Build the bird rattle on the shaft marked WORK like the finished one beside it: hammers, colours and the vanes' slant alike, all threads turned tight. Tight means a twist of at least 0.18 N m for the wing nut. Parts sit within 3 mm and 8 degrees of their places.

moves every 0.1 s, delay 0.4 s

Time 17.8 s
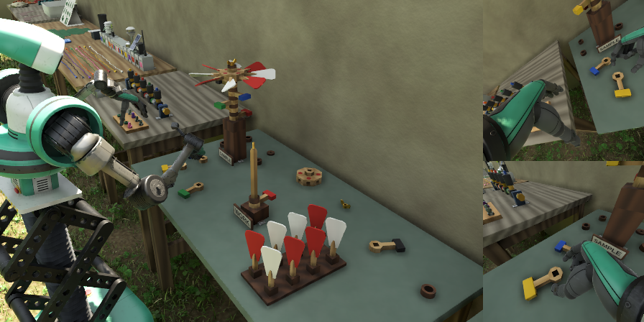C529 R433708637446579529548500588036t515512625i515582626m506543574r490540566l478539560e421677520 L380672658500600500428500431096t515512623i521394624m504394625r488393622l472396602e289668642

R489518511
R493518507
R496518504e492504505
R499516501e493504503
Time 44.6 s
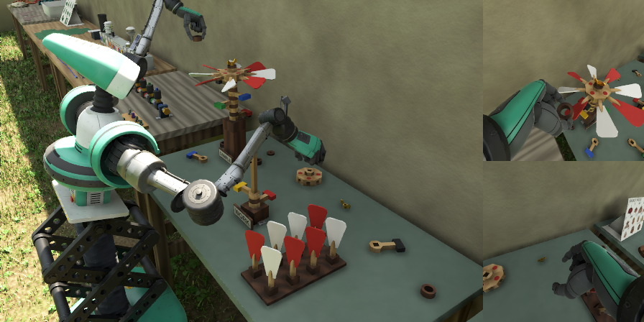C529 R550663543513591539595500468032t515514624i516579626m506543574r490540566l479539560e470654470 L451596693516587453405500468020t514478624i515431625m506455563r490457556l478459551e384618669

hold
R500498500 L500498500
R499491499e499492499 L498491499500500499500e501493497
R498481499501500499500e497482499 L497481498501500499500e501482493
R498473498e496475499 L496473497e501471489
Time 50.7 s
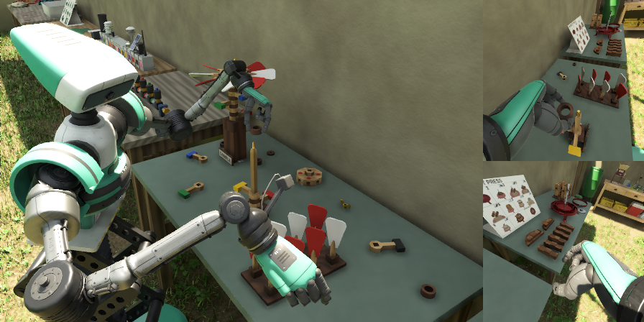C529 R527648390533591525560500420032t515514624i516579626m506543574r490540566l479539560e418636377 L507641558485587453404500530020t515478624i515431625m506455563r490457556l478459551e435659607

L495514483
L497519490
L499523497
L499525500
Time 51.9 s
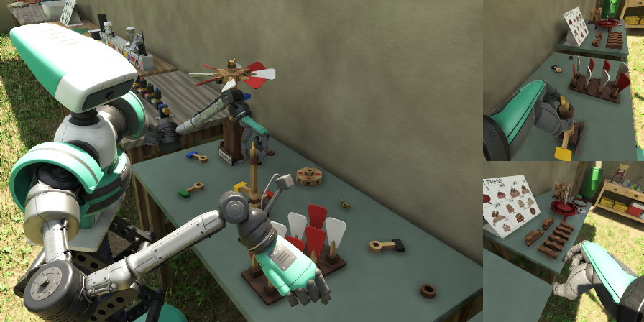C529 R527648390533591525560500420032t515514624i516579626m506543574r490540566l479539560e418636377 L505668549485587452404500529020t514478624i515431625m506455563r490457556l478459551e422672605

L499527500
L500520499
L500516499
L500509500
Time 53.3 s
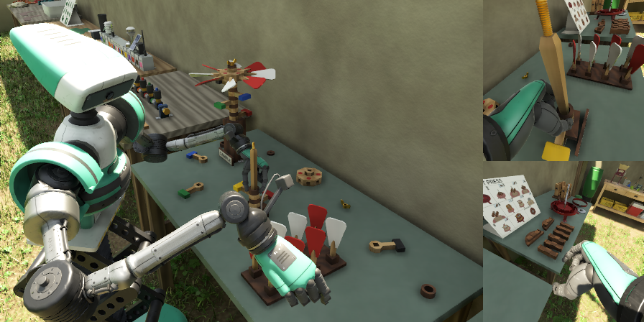C529 R527648390533591525560500420032t515514624i516579626m506543574r490540566l479539560e418636377 L505694549486587452404500529020t514478624i515431625m506455563r490457556l478459551e412680601

L502484530501499497500t500505500i500492500m500501506r500503503l501502503
L496486536502498494500t501500500i500498500r500502506l501502505
L482491541503496488500t501504500i500495500m500500506r500501504
L468495543504495482500t501505500i501495500m500500506r500500503e440509497
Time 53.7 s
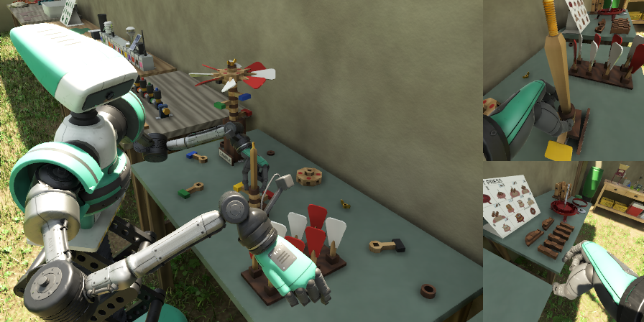C529 R527648390533591525560500420032t515514624i516579626m506543574r490540566l479539560e418636377 L506693552486587452404500529024t514480624i515429625m506455563r490457556l478459551e412679602

L457501542504494482500t500505500i500495500r500500502l500500502e431515483
L451507540503494485500m500500504r500500502e432515472
L450512537501494490500r500500502l500500502
L449514534498495494500r500500502
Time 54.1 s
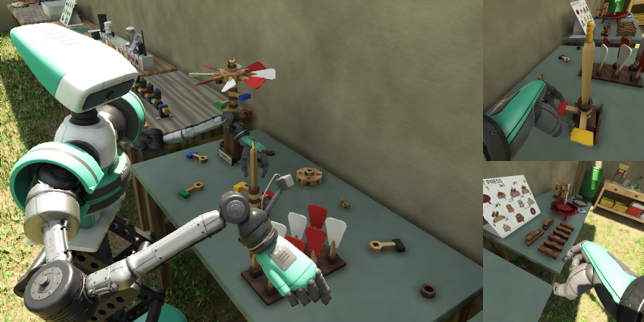C529 R527648390533591525560500420032t515514624i516579626m506543574r490540566l479539560e418636377 L503687569500589455404512525031t515485624i515422626m506456569r490460561l479461555e398678606

L449516531496496498500r500500502l500500502
L448518530494496501500r500500502
L448520528493496505500
L448522525491497509500r500500501l501500501
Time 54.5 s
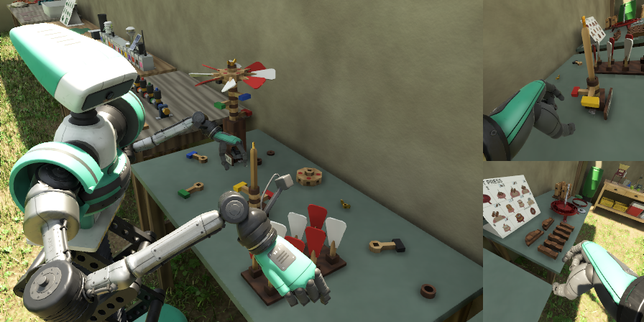C529 R527648390533591525560500420032t515514624i516579626m506543574r490540566l479539560e418636377 L484690587522588458406531517036t515489624i515418625m506456574r490460563l478461557e371682594

L450524522489497515500
L457525518488497519500
L479522507489498518500
L500516497492500516500
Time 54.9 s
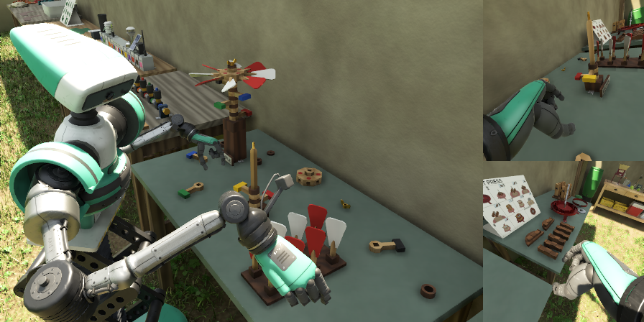C529 R527648390533591525560500420032t515514624i516579626m506543574r490540566l479539560e418636377 L465697598523585453405531509037t515489624i515418625m506456574r490460565l478461559e360681586

L507508495496500510500
hold
L500500499
hold
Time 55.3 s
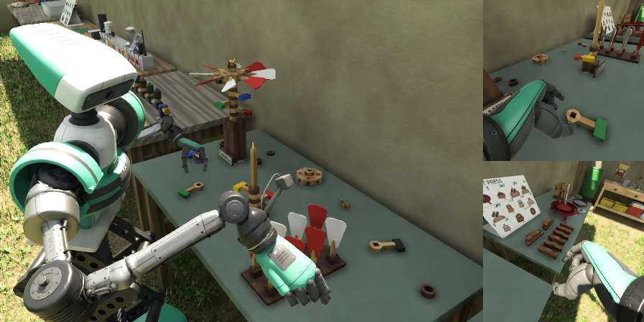C529 R527648390533591525560500420032t515514624i516579626m506543574r490540566l479539560e418636377 L448706605506581441400509502037t515489624i515418625m506456574r490460566l479461560e354677587

hold
hold
L502507494
L503515488
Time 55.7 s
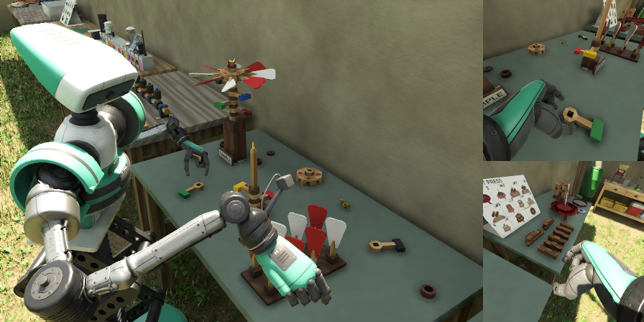C529 R527648390533591525560500420032t515514624i516579626m506543574r490540566l479539560e418636377 L450708604499579438400500502037t515489624i515418625m506456574r490460566l479461560e356676590

L503518488
L502519492
L501518497
L500515499
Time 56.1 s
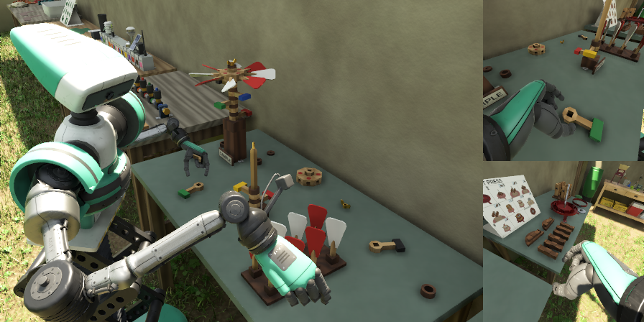C529 R527648390533591525560500420032t515514624i516579626m506543574r490540566l479539560e418636377 L450709603499579438400500502037t515489624i515418625m506456574r490460566l479461560e356676590

L500509500
hold
hold
Lt500497500i500503500
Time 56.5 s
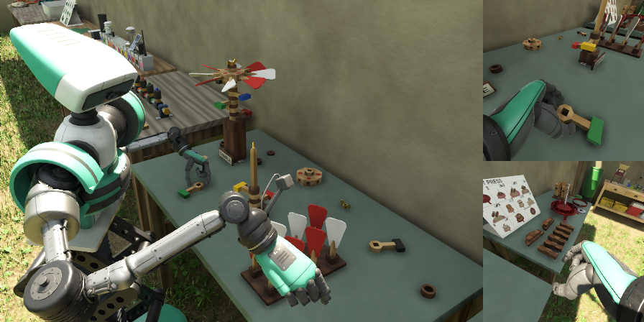C529 R527648390533591525560500420032t515514624i516579626m506543574r490540566l479539560e418636377 L451718599499579438400500502037t515489624i515418625m506456574r490460566l479461560e356678587

Lt500495500i500505500
hold
Lt500496500i500505500
Lt500496500i500505500
Li500505500
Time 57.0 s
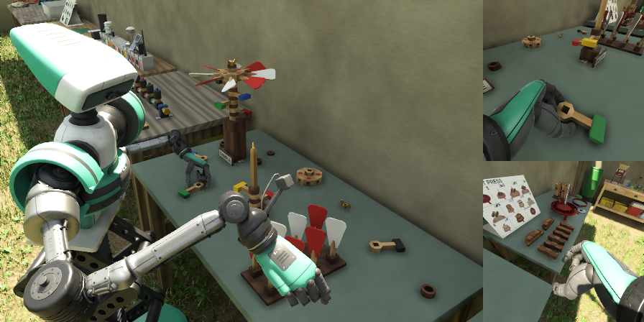C529 R527648390533591525560500420032t515514624i516579626m506543574r490540566l479539560e418636377 L451720599499579438400500502033t515487624i515420626m506456574r490460566l479461560e357679587

Lt500496500i500506500
Lt500496500i500506500
Lt500496500i500506500
Lt500499500i500502500
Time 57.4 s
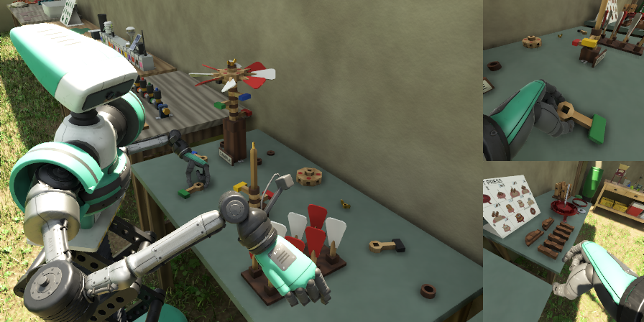C529 R527648390533591525560500420032t515514624i516579626m506543574r490540566l479539560e418636377 L451720599499579438400500502026t515482624i515426626m506456574r490460566l479461560e357679586

Lt500491499i501509498m500500498r500500499l500500499
Lt501483496i502517495m500500497r500500497l500500497
Lt502478494i503521493m500500497l501500497
Lm500500497r500500497
Lt502477494i504522493m500500497r500500497l501499497
Lm500500497
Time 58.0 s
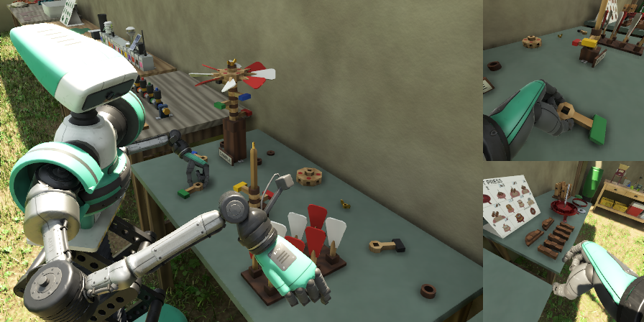C529 R527648390533591525560500420032t515514624i516579626m506543574r490540566l479539560e418636377 L451720599499579438400500502021t515479625i515431625m506456573r490460565l479461559e357679587

Lm500500497r500500497
L501498499m500500497r500500497l500500498
L506491496
L514483492501500499500m500500497r500499497l500500498
L529479485504500499500
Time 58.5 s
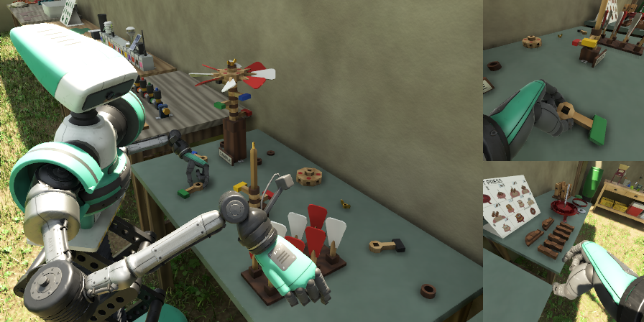C529 R527648390533591525560500420032t515514624i516579626m506543574r490540566l479539560e418636377 L451720599499579438400500502020t515479624i516432625m507456569r490460561l479460555e357679587

L542478477505501499500
L548474473506501499500t503477494m500499498r499499499l500499499
L546469472508501499500
L542464473509501498500
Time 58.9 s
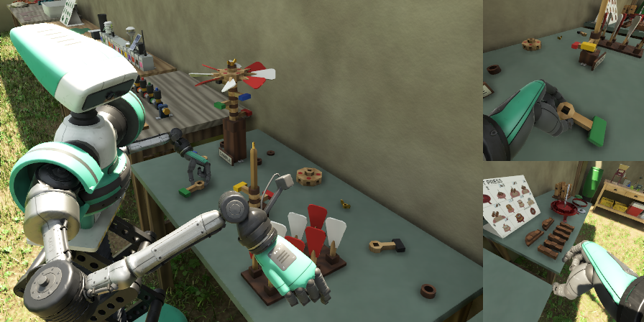C529 R527648390533591525560500420032t515514624i516579626m506543574r490540566l479539560e418636377 L455715597500580439400501501020t515479624i516432625m507456565r490460558l479460553e359679588

L538459473509501497500r500498499l500499499
L534455474509500497500
L530452475510500498500
L526449477510501498500
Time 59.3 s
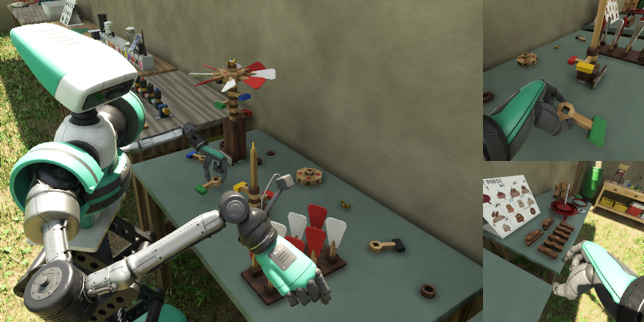C529 R527648390533591525560500420032t515514624i516579626m506543574r490540566l479539560e418636377 L472706586500585447400502503020t515479624i516432625m507455563r490459557l479459552e368680595

L523446478510502498500
L520445479510502498500
L517445480509501498500t504477494i502521493
L514449483507501498500
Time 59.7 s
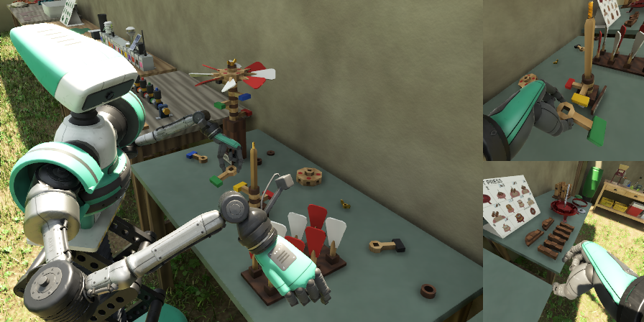C529 R527648390533591525560500420032t515514624i516579626m506543574r490540566l479539560e418636377 L487687575502591459400504505020t515479624i516432625m507455563r490457556l478458551e384677606

L511453486506501498500e533454516
L509455488504501499500
L509454488e539482495
L511453487e547496484
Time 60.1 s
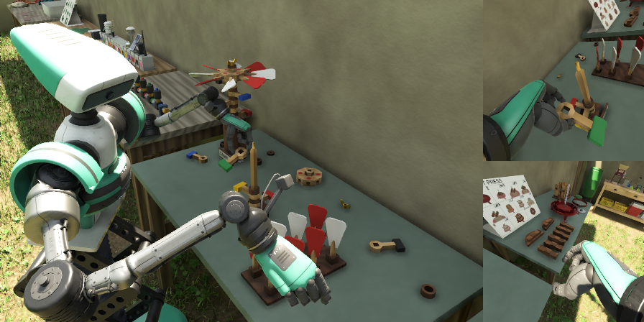C529 R527648390533591525560500420032t515514624i516579626m506543574r490540566l479539560e418636377 L496662565504597475401506509020t516479624i516432625m507455563r490457556l478458551e409658619

L516455487492500501500
L520460489483500503500
L525485493476499504500
L528514498473499505500
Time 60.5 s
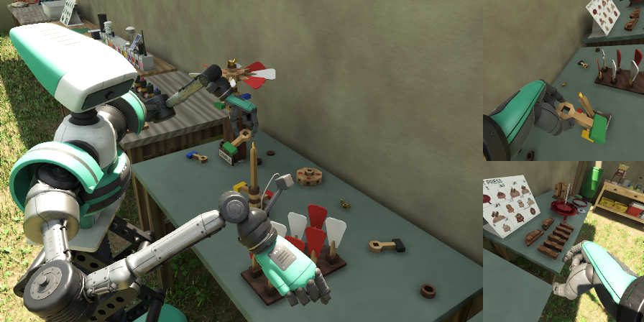C529 R527648390533591525560500420032t515514624i516579626m506543574r490540566l479539560e418636377 L499645561505598480401507510020t516479624i516432625m507455563r490457556l478458551e420647620

L526529502477499504500
L520528503484498502500
L510517501492498501500
L503506500
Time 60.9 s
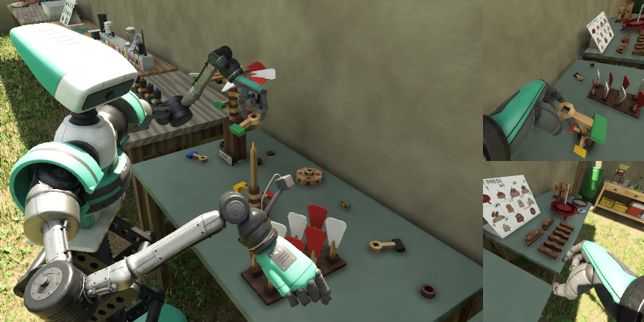C529 R527648390533591525560500420032t515514624i516579626m506543574r490540566l479539560e418636377 L507630555500592460400504508020t516479624i516432625m507455563r490457556l478458551e435648612

hold
hold
L490502495500501500500
L480504490500502500500
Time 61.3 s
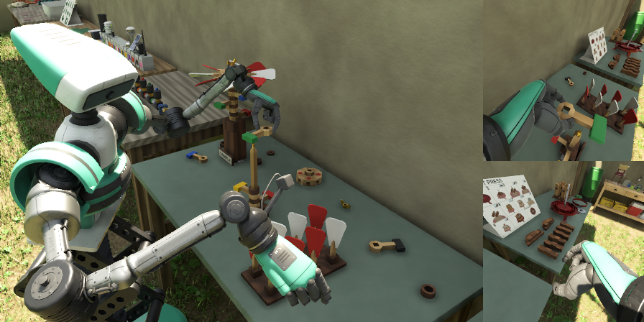C529 R527648390533591525560500420032t515514624i516579626m506543574r490540566l479539560e418636377 L516641555496579438400500506020t516479624i516432625m507455563r490457556l478458551e432658610

L475505488500503500500
L477506489
L485510493
L493514497500501500500t501477494
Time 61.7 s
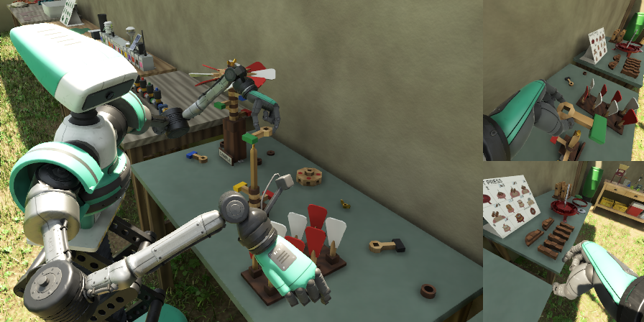C529 R527648390533591525560500420032t515514624i516579626m506543574r490540566l479539560e418636377 L515641554496579438400500506020t516479624i516432625m507455563r490457556l478458551e431658610

L498516499
L499517500
L500517500
L500517500
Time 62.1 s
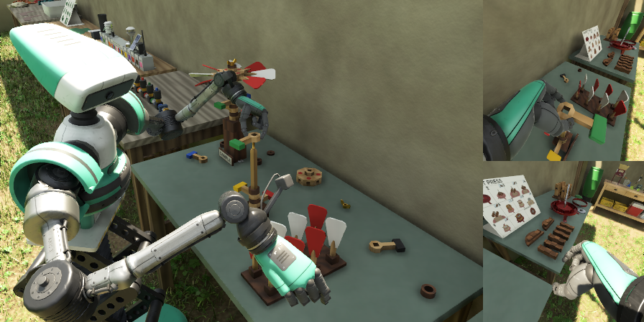C529 R527648390533591525560500420032t515514624i516579626m506543574r490540566l479539560e418636377 L506644550495579438400500509020t516479624i516432625m507455563r490457556l478458551e425661612

L500518500
L499521500
L499531500
L500542500
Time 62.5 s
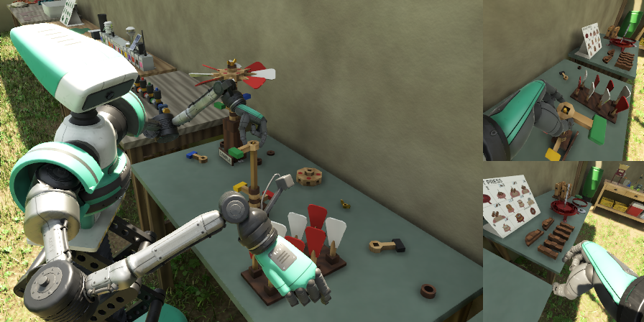C529 R527648390533591525560500420032t515514624i516579626m506543574r490540566l479539560e418636377 L505653550494579438400500509020t516479624i516432625m507455563r490457556l478458551e420665611

L500549499
L499550500
L499542500
L499531500
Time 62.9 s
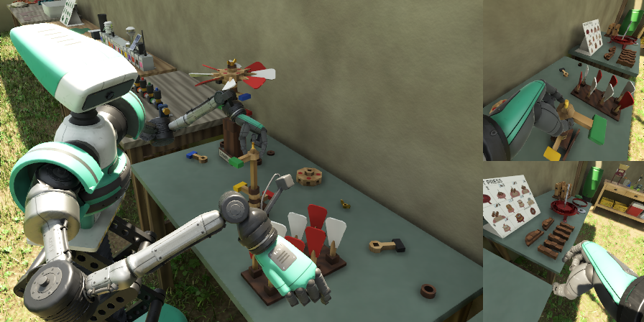C529 R527648390533591525560500420032t515514624i516579626m506543574r490540566l479539560e418636377 L505664550494579438400500509020t516479624i516432625m507455563r490457556l478458551e414670610

L500523499
L500519499
L499510500
L499503500
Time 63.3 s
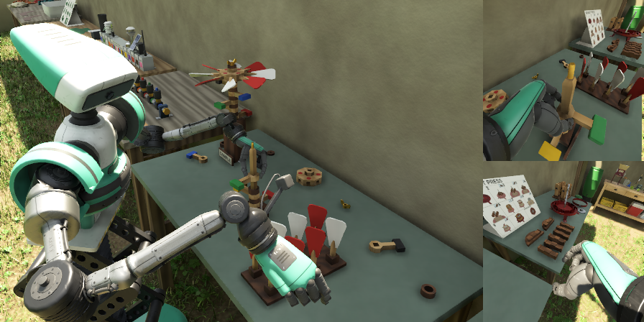C529 R527648390533591525560500420032t515514624i516579626m506543574r490540566l479539560e418636377 L505682550494579438400500509020t515479624i516432625m507455563r490457556l478458551e408674608

hold
hold
Lt502483496i502516496
L499501501t500494499i500506499
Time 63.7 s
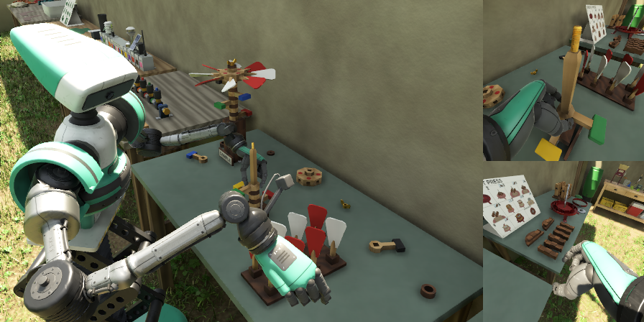C529 R527648390533591525560500420032t515514624i516579626m506543574r490540566l479539560e418636377 L505690550495579438400501509020t516478624i516432625m507455563r490457556l478458551e406676607

L499500501t500501500i500499500
L500499503i500499500
L501493513t500502500i501499500
L501487524t500502500i500499500e499495505
L498482531501497499500t500506500i500494500m500501502r500501501l500501501
L493480533502492498500t499502500i499496500m500501505r500501502
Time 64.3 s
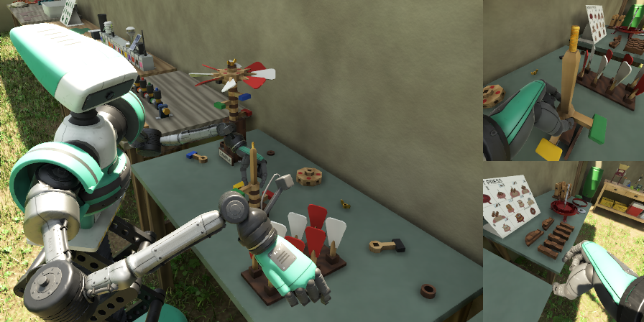C529 R527648390533591525560500420032t515514624i516579626m506543574r490540566l479539560e418636377 L505690550495579439400501509022t516479624i515430626m507455563r490457556l478458551e406676607

L488479535504483496500t499506500i499492500m500502507r500502506l501502505
L486481536505475494500t499505500i499493500m500501507r500501504l501501504
L492485532505471493500i500494500m500500506r500503504l501502504e468510490
L500491528504469493500r500501505l500501505e480516483
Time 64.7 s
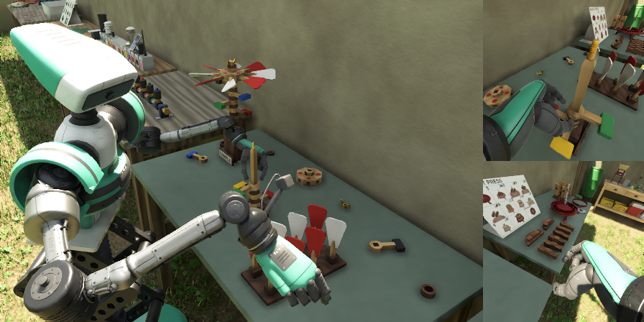C529 R527648390533591525560500420032t515514624i516579626m506543574r490540566l479539560e418636377 L505684560497579439400501506028t516483624i516426626m507455564r490457556l478459551e402673610

L508496525503469493500m500500503
L513500523502468493500
L517503521500468494500
L519505521499468495500r500500501
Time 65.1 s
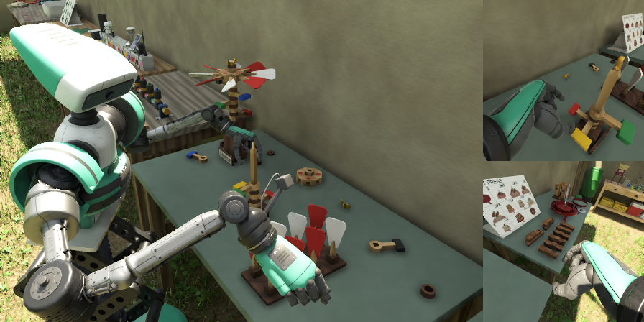C529 R527648390533591525560500420032t515514624i516579626m506543574r490540566l479539560e418636377 L502677575525582448405511470036t515488624i515418626m507457572r490460562l479461556e390676607

L521508521498468496500
L523511522497468496500
L523514523495468497500e535514472
L521516524494468499500e539509474
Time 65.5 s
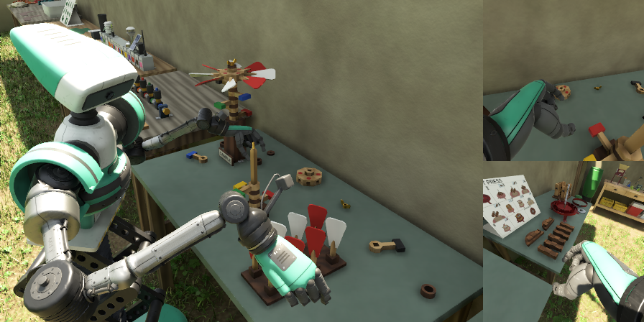C529 R527648390533591525560500420032t515514624i516579626m506543574r490540566l479539560e418636377 L509678586552579468430518431037t515489624i515418626m507457574r490460565l478461559e393685597

L519518528494468501500e540505476
L515521532494468502500e540500479
L508524537494469504500e535496484
L500526542493471505500e530493490
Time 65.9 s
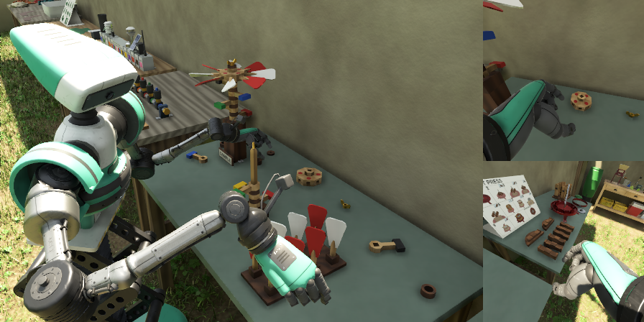C529 R527648390533591525560500420032t515514624i516579626m506543574r490540566l479539560e418636377 L519683597565575491469515406037t515489624i515418626m507457574r490460566l478461560e406691585

L489527546494475506500e520493498
L480526547495479506500e510495504
L473524546496483506500e500497508
L470520542497487505500e494499510
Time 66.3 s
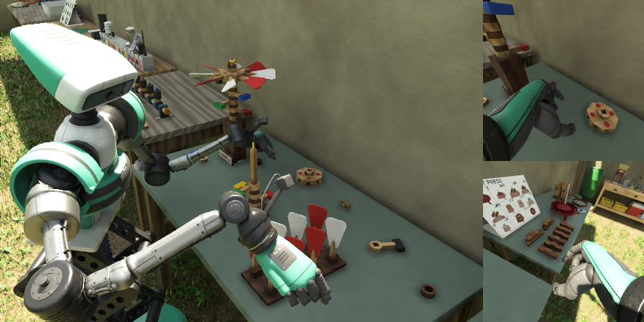C529 R527648390533591525560500420032t515514624i516579626m506543574r490540566l479539560e418636377 L524691610562578510508507401037t515489624i515418626m507457574r490460566l478461560e418691579

L473516533498491503500
L480511524499494502500
L489505513
L496501504500499501500
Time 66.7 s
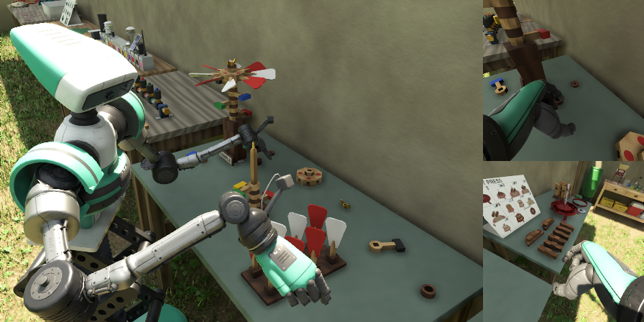C529 R527648390533591525560500420032t515514624i516579626m506543574r490540566l479539560e418636377 L517703631550584522539501408037t515489624i515418626m507457574r490460566l478461560e423688580

hold
hold
hold
hold
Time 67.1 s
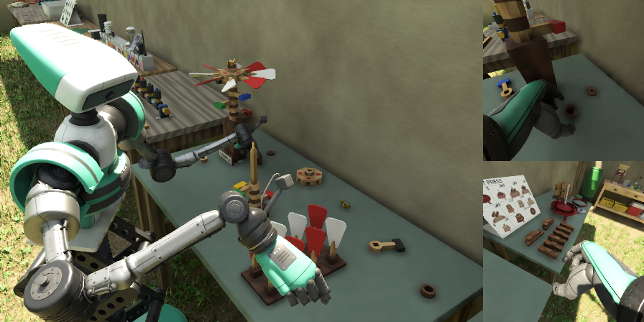C529 R527648390533591525560500420032t515514624i516579626m506543574r490540566l479539560e418636377 L508708642545586524548500412037t515489624i515418626m507457574r490460566l478461560e420689583

L503507506
L506515512
L505519512
L503519508
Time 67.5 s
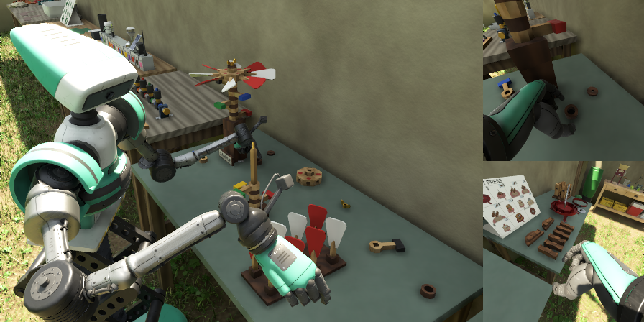C529 R527648390533591525560500420032t515514624i516579626m506543574r490540566l479539560e418636377 L508708642544586525548501412037t515489624i515418626m507457574r490460566l478461560e420689583

L501517504
L500515501
L500509500
hold
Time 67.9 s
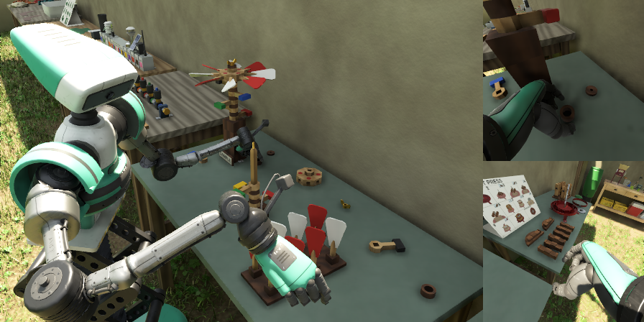C529 R527648390533591525560500420032t515514624i516579626m506543574r490540566l479539560e418636377 L510715646544586525548501412037t515489624i515418626m507457574r490460566l478461560e421688583

L500500500
Lt500497500i500502500
Lt500495500i500505500
Lt500495500
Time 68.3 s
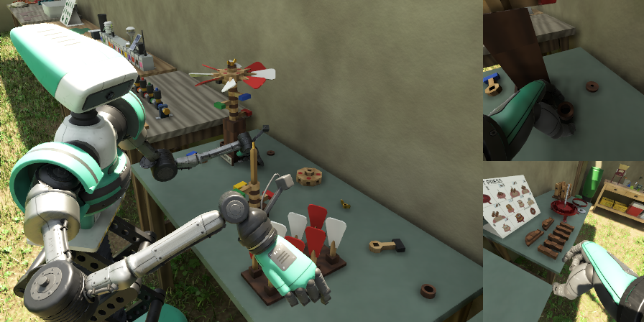C529 R527648390533591525560500420032t515514624i516579626m506543574r490540566l479539560e418636377 L510720647544586525548501412036t515489624i515418626m507457574r490460566l478461560e421688583

Lt500496500i500505500
Lt500496500i500506500
hold
Lt500496500i500506500
Lt500496500i500506500
Lt500496500i500506500
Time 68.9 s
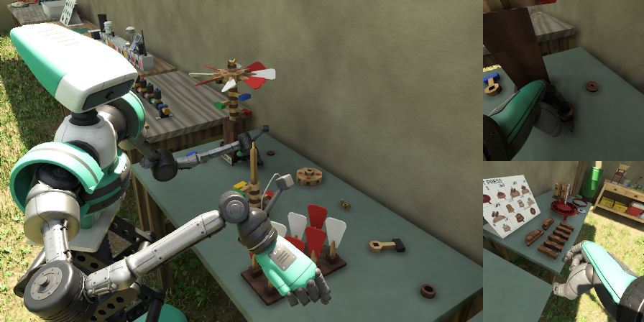C529 R527648390533591525560500420032t515514624i516579626m506543574r490540566l479539560e418636377 L510720647544586525548501412029t515484624i515423626m507457574r490460566l478461560e421688583

Lt500501500i500502500
Lt500496499i500505498m500500499r500500499
Lt501491498i501509497m500500497r500500497l501499498
Lt501487498i501511497
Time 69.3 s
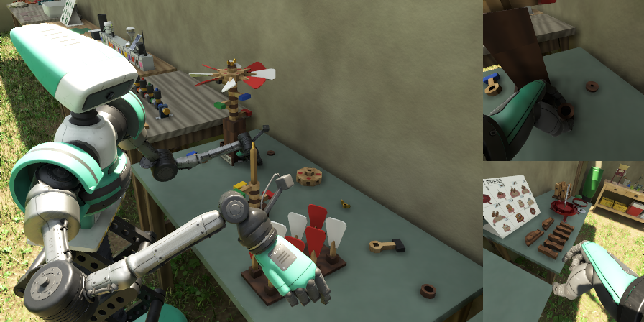C529 R527648390533591525560500420032t515514624i516579626m506543574r490540566l479539560e418636377 L510720647544586525548501412022t515480624i515430626m507457574r490460566l478461560e421688583

Lm500500497r500500497l501499497
Lm500500497r500500497
Lm500500497l501500498
Li502511498m500500497r500500497l500500498
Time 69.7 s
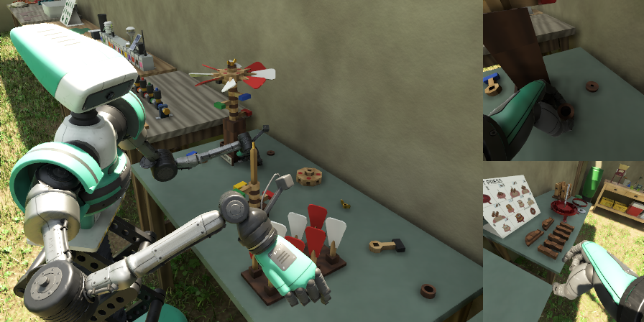C529 R527648390533591525560500420032t515514624i516579626m506543574r490540566l479539560e418636377 L510720647544586525548501412021t515480624i515432625m507457573r490460564l479461559e421688583

L500498499500501500500
L503490496500503500500m500500497r500500497l500500498
L506480491500507500500
L507473478501514499500m500500497r500499498l500499498e486503503
L505469465502522499500
